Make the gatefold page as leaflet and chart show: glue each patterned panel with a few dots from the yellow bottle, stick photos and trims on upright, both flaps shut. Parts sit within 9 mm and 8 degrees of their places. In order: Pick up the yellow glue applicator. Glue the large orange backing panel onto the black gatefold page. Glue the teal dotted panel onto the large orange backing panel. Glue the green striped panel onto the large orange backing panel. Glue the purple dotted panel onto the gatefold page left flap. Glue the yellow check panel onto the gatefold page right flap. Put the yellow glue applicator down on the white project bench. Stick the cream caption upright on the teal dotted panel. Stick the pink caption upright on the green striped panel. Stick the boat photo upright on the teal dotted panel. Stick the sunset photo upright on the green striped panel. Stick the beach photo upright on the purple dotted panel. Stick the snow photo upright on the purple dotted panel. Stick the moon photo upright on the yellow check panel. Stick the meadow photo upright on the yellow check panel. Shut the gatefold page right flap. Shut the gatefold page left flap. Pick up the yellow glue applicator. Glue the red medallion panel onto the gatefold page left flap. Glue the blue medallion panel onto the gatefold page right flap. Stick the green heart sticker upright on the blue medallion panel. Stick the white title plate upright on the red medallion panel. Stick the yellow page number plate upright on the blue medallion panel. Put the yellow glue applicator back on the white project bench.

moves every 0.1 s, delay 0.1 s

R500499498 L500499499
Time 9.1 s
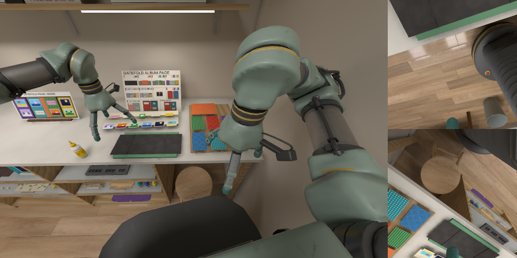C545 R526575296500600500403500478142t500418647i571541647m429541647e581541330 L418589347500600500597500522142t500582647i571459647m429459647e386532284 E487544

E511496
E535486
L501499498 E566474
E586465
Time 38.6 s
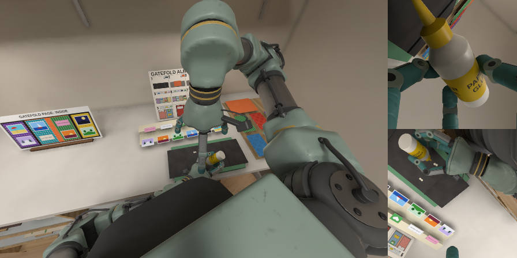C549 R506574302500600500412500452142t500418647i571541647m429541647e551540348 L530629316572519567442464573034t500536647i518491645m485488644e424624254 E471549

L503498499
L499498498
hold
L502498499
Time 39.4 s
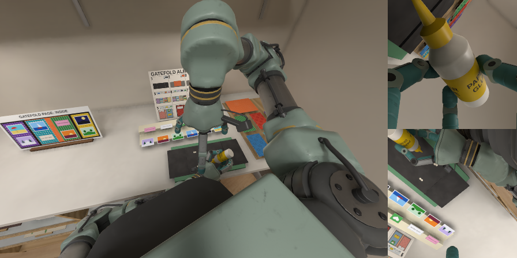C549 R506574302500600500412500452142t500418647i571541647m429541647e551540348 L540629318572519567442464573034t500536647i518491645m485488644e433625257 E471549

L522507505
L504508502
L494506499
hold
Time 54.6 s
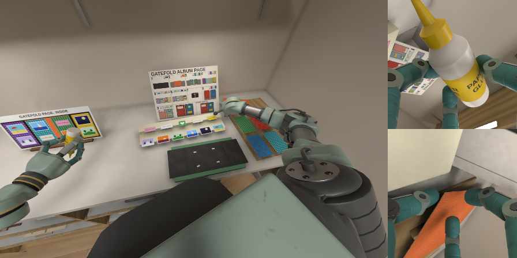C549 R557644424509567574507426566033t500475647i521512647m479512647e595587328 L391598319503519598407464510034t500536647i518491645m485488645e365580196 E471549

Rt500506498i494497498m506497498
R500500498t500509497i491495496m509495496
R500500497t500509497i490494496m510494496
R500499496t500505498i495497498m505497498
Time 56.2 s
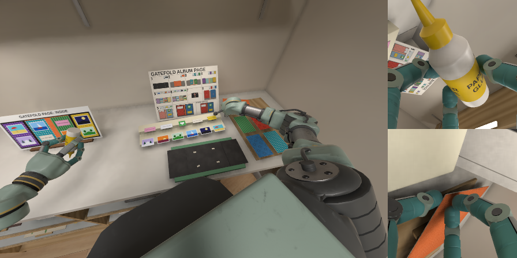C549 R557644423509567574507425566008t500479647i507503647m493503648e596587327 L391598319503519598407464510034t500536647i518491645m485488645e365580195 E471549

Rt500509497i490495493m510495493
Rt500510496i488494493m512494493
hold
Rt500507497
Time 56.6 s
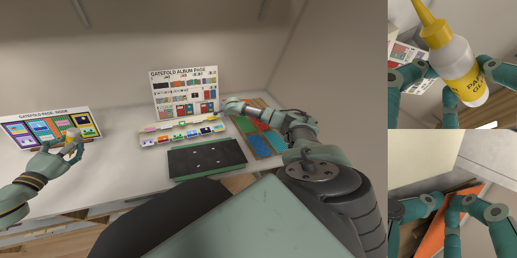C549 R557644423509567574507425566003t500483646i506501646m495503646e596587327 L391598319503519598407464510034t500536647i518491645m485488645e365580195 E471549

hold
R501500500
hold
hold
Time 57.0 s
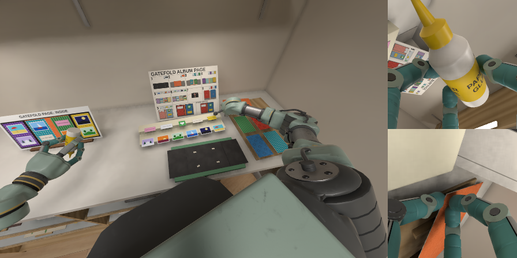C549 R557644423509566574507425566003t500483646i506501646m495503646e595587327 L391598319503519598407464510034t500536647i518491645m485488645e365580195 E471549

hold
R500497499
R500494499
R500490499502500500500
R501488499503500500500
R501486499504500500500m511494493
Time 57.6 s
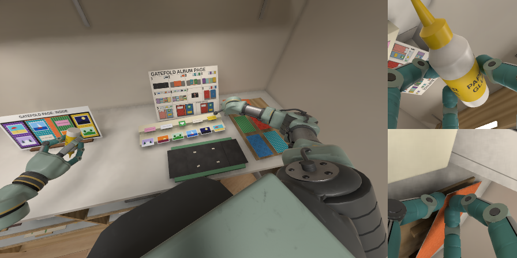C549 R557642423509565575507424565003t500484646i506501646m495502646e596586326 L391598319503519598407464510034t500536647i518491645m485488645e365580195 E471549

R501485499506500500500
R500484500508500499500e503497500
R500483500509500499500e503498499
R500481502510500499500
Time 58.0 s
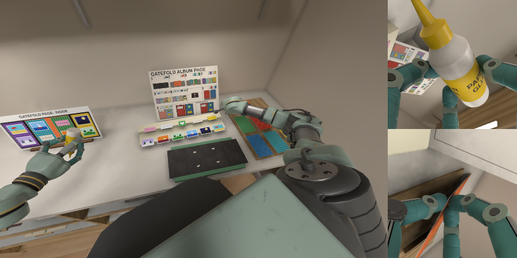C549 R557637424509559580507419559001t500486645i506501646m494501646e598585326 L391598319503519598407464510034t500536647i518491645m485488645e365580195 E471549

R500482502510500499500
R501482504510500499500
R501481505509500499500i489497494
R502480507507500499500
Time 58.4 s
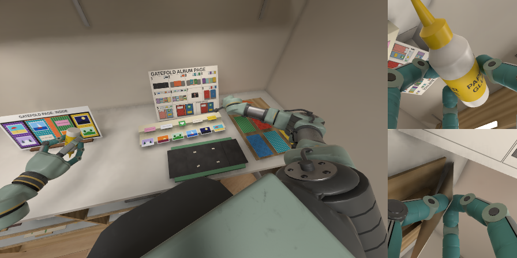C549 R557631425510549587505413549000t500487644i506500646m494501646e599585325 L391598319503519598407464510034t500536647i518491645m485488645e365580195 E471549

R501479507505500499500
R501475505
R500470502502500500500
R500467500
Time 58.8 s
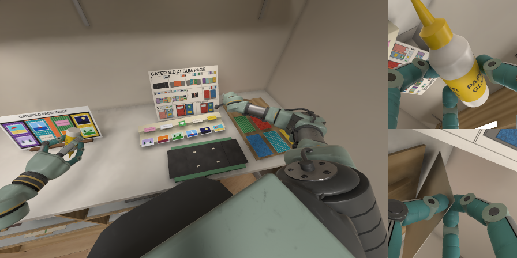C549 R557622428510544589505410543000t500487644i506500646m494501646e600583325 L391598319503519598407464510034t500536647i518491645m485488645e365580195 E471549

R500470499
R501480498
hold
hold
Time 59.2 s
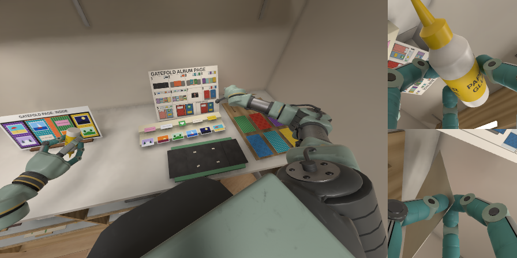C549 R557614428510543590505410543000t500487644i506500646m494501646e601580326 L391598319503519598407464510034t500536647i518491645m485488645e365580196 E471549

hold
hold
hold
R500498499
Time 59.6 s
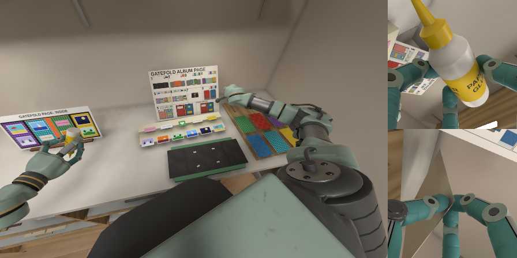C549 R557614428510543590505410543000t500487644i506500646m494501646e601580325 L391598319503519598407464510034t500536647i518491645m485488645e365580195 E471549

hold
R500497499
hold
hold
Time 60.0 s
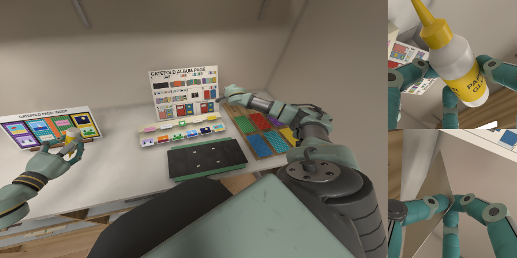C549 R557614428510543590505410543000t500487644i506500646m494501646e601580326 L391598319503519598407464510034t500536647i518491645m485488645e365580195 E471549

B498502495
B491506482
B483513464
B476520448
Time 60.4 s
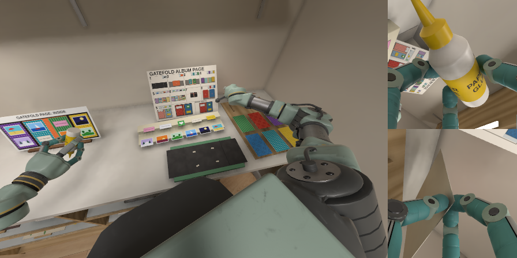C549 R557614427510544589505410543000t500487644i506500646m494501646e603580320 L392598318503520598407464510034t500536647i518491645m485488645e365579194 E471549

B471524439
B469524436
B472522441
B478518453
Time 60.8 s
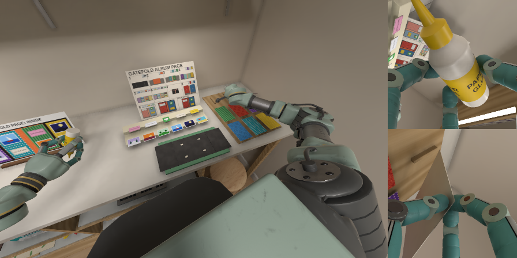C549 R557613428510543590505410543000t500487644i506500646m494501646e603580323 L391597319503519598407463510034t500536647i518491645m485488645e364580197 E471549

B486511470
hold
hold
hold
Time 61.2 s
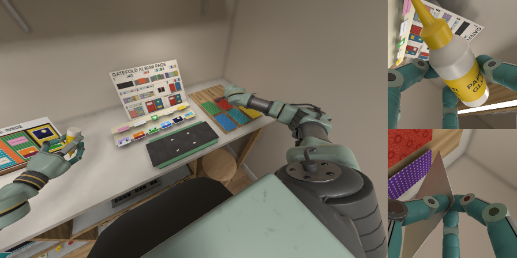C549 R557613429510543590505410543000t500487644i506500646m494501646e601580327 L391598320503519598407464510034t500536647i518491645m485488645e365580197 E471549

hold
hold
hold
hold
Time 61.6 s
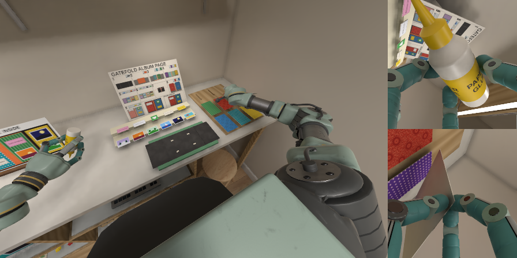C549 R557614428510543590505410543000t500487644i506500646m494501646e601580325 L391598319503519598407463510034t500536647i518491645m485488645e365580195 E471549

hold
hold
hold
hold
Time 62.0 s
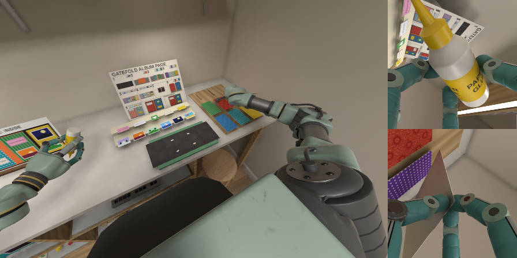C549 R557614428510543590505410543000t500487644i506500646m494501646e601580325 L391598319503519598407464510034t500536647i518491645m485488645e365580195 E471549

R494489490500499500500
R486482479500497500500
R472481464500494501500
R463489451500491501500
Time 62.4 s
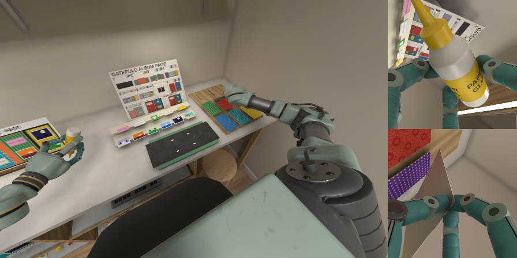C549 R553609422507543590504410543000t500487644i506500646m494501646e603578324 L391598319503519598407463510034t500536647i518491645m485488645e365580195 E471549

R456497443501489501500
R455501441501488501500e503506495
R454503441502488501500e498510497
R454505441502488501500
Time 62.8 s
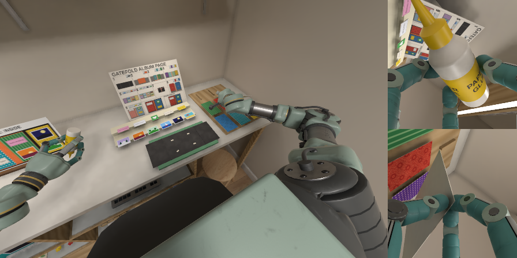C549 R536609401493542590499409542000t500487644i506500646m494501646e605580322 L391598319503519598407464510034t500536647i518491645m485488645e365580196 E471549

R454507441502488501500
R455507441503489501500
R454508441503489501500e479534499
R454509441504489501500e474538498
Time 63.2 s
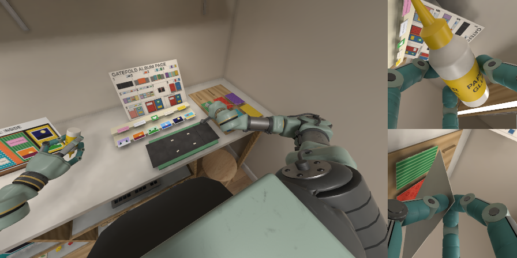C549 R521612382481540590494408539000t500487644i506500646m494501646e600590321 L391598319503519598407464510034t500536647i518491645m485488645e365580196 E471549

R454509442504489501500e470541496
R455510442505490502500e467544491
R455511442505490502500e463545488
R455512442506490501500e461545484
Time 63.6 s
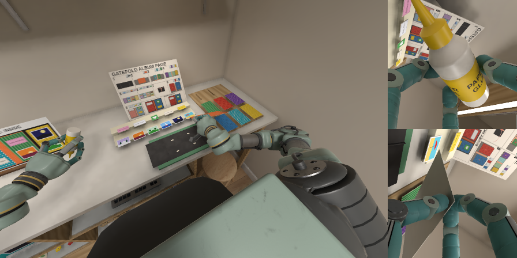C549 R503615361469535588491406534000t500487644i506500646m494501646e589606318 L391598319503519598407464510034t500536647i518491645m485488645e365580196 E471549

R455513442506490501500e459543482
R456515443506491501500e459540480
R459519446506492502500e462534479
R464522453505493501500e467528480
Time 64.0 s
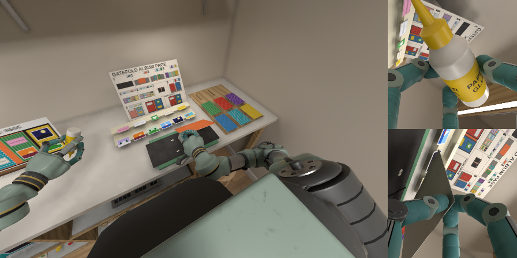C549 R487621340458528586489404525000t500487644i506500646m494501646e574621311 L391598319503519598407464510034t500536647i518491645m485488645e365580196 E471549

R475525466503495501500e478519484
R485525479e488511489
R495517491
hold
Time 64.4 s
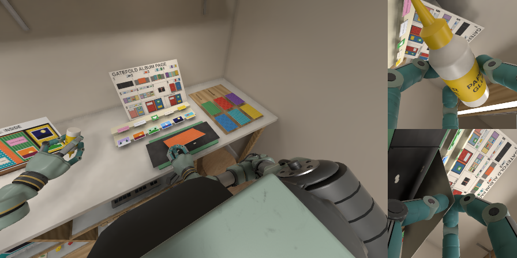C549 R477630329453524585488403521000t500487644i506500646m494501646e569626306 L391598319503519598407464510034t500536647i518491645m485488645e365580196 E471549

R501501500
hold
R501499500
hold
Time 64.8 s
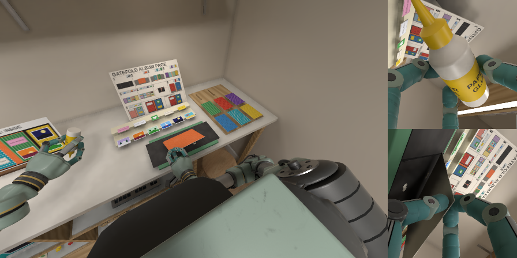C549 R477631329453524585489403521000t500487644i506500646m494501646e569627306 L391598319503519598407464510034t500536647i518491645m485488645e365580196 E471549

hold
R502499500
R503499501
hold
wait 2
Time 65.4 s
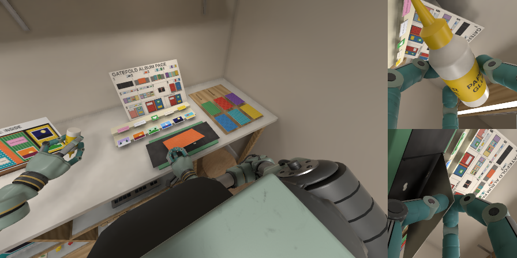C549 R477631329453524585488403521000t500487644i506500646m494501646e569626306 L391598319503519598407464510034t500536647i518491645m485488645e365580196 E471549

R501504503501502500500
R500509506501504500500
R500512508500505500500
R500511508499505500500
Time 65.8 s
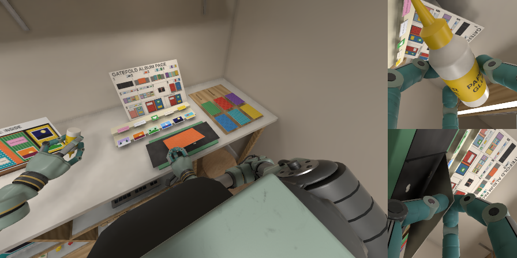C549 R477634331456524587489403521000t500487644i506500645m494501646e568627305 L391598319503519598407464510034t500536647i518491645m485488645e365580196 E471549

R501510506497503498500
R501508502493502497500
R502507499489500495500
R501506498486500494500e495502500
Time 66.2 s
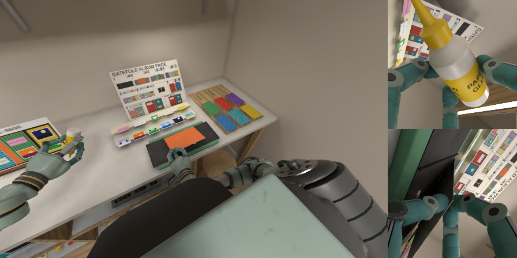C549 R477638332460532586487405529000t500487644i506500645m494501646e567628303 L391598319503519598407464510034t500536647i518491645m485488645e365580196 E471549

R502506499485500493500e493502501
R501506499485500493500e492502500
R501506499486500493500t500504498
R501506499487500494500
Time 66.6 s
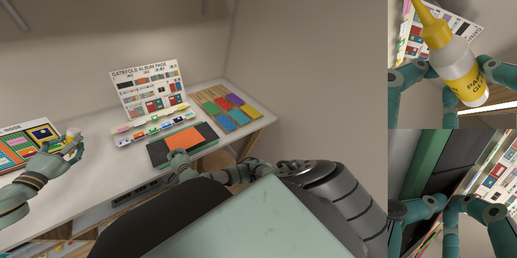C549 R477641332463550578479414546001t500485645i505501646m494501646e565629303 L391598319503519598407464510034t500536647i518491645m485488645e365580196 E471549

R501506499489500495500
R501505500492500496500
R501503500495500498500
R501502500497500499500
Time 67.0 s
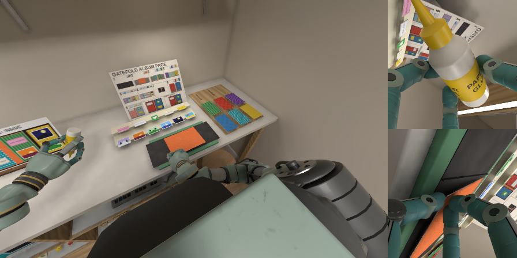C549 R477643332466560572474420555002t500484646i505501646m494502646e562630302 L391598319503519598407464510034t500536647i518491645m485488645e365580196 E471549

R501502500497500498500t500505498i494498496m507498496
R501501500495500497500t500502500i503503499m498502499
R501501501491500495500t500498501i510507501m491506501
R500499503486500494500t500498501e482504499
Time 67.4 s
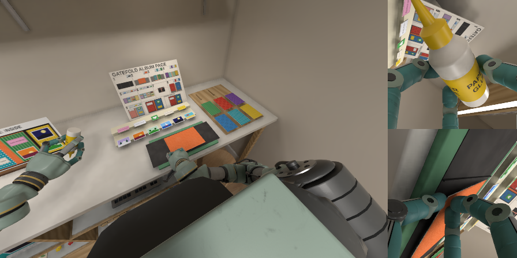C549 R477643332468565569472424559006t500485645i508505645m492506646e561631301 L391598319503519598407464510034t500536647i518491645m485488645e365580196 E471549

R500498504483500492500t500492501i513507502m488506501
R499498504482500492500t500493502i508504501
R499498503482500492500t500489501i506503500m488505500e465506492
R499499503483500492500t500489502m494502500
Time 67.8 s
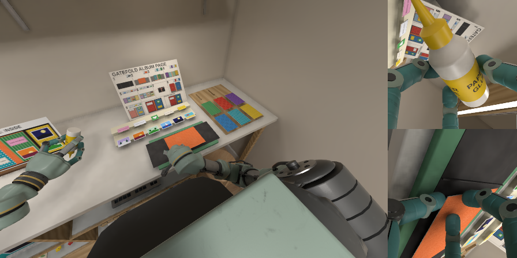C549 R477643333475581553465442574025t500482645i519511647m481512646e551633299 L391598319503519598407464510034t500536647i518491645m485488645e365580196 E471549

R500499502484500492500t500485502i504502500m494502500e463504490
R500499501486500494500t500485502i504502500e476496507
R500498499490500496500t500484502m497502500e495485529
R502499498493500497500t500483502i504502500e511477543
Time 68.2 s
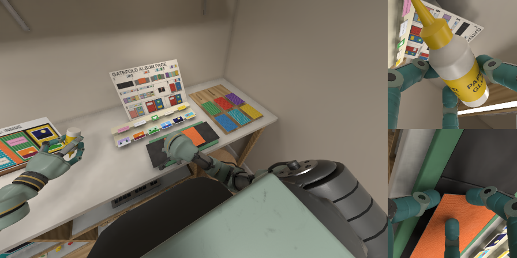C549 R477643333482591537461458582039t500473645i523513647m476514646e542632301 L392598319503519598407464510034t500536647i518491645m485488645e366580196 E471549

R504498497t500488502
R505497495i502501500e511482528
R504492495t500492503e508479528
R503486496e508470537
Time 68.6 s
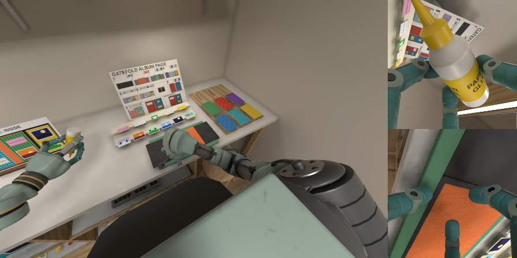C549 R477642332483592534460462584047t500464647i526515647m475515646e546625313 L392598319503519598407464510034t500536647i518491645m485488645e365580196 E471549

R501477499t500497502e504461544
R501471500t500507499e501453547
R502468500t500509499e498448545
R502468499e497449539
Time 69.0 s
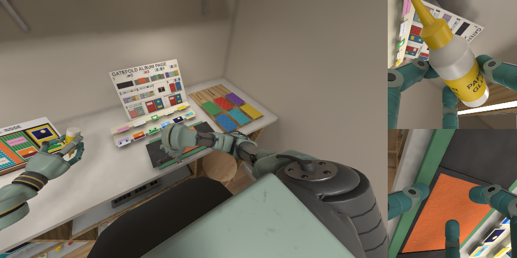C549 R477633332483592535461462583045t500467647i526515647m475515646e548609329 L392598319503519598407464510034t500536647i518491645m485488645e365580196 E471549

R502477499t500504499
hold
hold
hold
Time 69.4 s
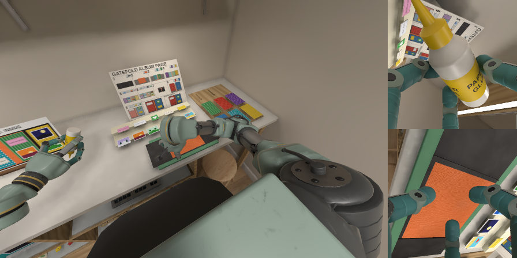C549 R477627332483592534461462584043t500471646i526515647m475515646e547600336 L392598319503519598407464510034t500536647i518491645m485488645e365580196 E471549

hold
R502484499500500499500e497475514 L510488504
R503467500e496448527 L522478510500501500500
R506447503500501500500e500418536 L541475519500502500500
R512439505499502500500e507407531 L556482526499503500500
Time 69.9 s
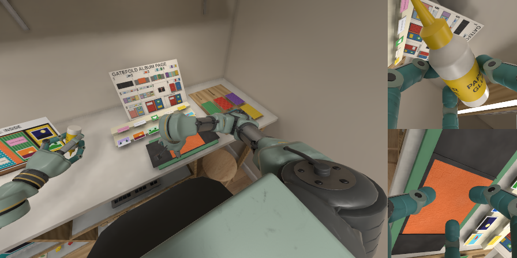C549 R478620332484592535460462583043t500471646i526515647m475515646e546584344 L396593321503519598407464510034t500536647i518491645m485488645e365579202 E471549

R523435511499505500500 L567488531500504501500
R534439516499507500500 L570493532500504501500
R545449522499510500500 L570498532500504500500
R553458526499512500500e556467494 L570500532500504500500
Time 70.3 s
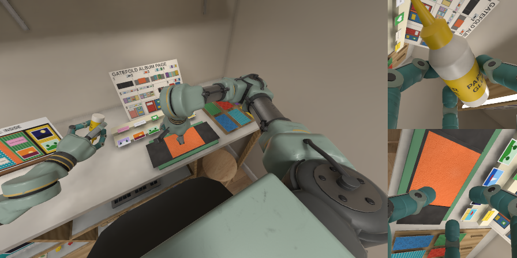C549 R489596338487593535467463587043t500471646i526515647m475515646e557555349 L422590334508520598408464515034t500536647i518491645m485488645e370588225 E471549

R558467529500514500500 L570503533500504500500
R560473530500514500500 L570505533500503500500
R561477531500514500500e560491479 L568509532500503500500
R561478531500514499500e557495477 L567513531500503500500
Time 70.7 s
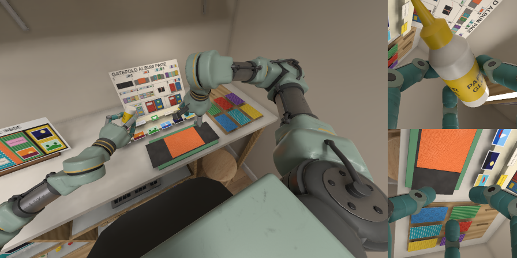C549 R507587347492593536481463591043t500471646i526515647m475515646e580548343 L444592345512520597409464519034t500536647i518491645m485488645e385598249 E471549

R558479529501513499500e548499477 L566518530500504500500
R552480526501511499500 L564522530501504500500
R540481520501508500500 L560530528501503500500i498510497m504517494e551517530
R528483514 L554539525501503500500
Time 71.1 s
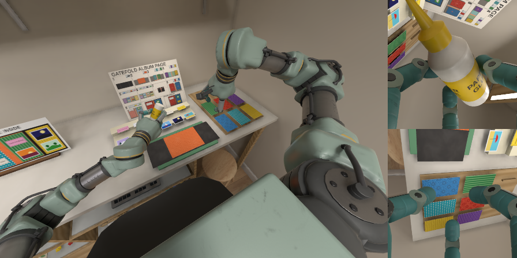C549 R529579359498593537496463593043t500471646i526515647m475515646e596547334 L471601358517519597410463523034t500536647i519491645m485488645e404605263 E471549

R515488507 L543548519
L530552513
L517548506
L507539502
